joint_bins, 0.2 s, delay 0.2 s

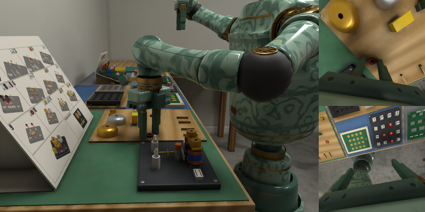R joints 131 58 -79 122 -110 144 -164, 332 -245 302, 0 0 -100, 0 -100 0, 110. L joints 75 50 -70 108 -144 117 -35, 475 249 13, 0 0 -100, -76 -65 0, 34. Torso joints 293. Base. Camera 488 893 266, -6 -96 -27, -100 6 1

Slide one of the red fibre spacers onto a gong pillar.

128 128 128 128 128 128 128 255 128 128 128 128 128 128 128 37 128 128 128 128
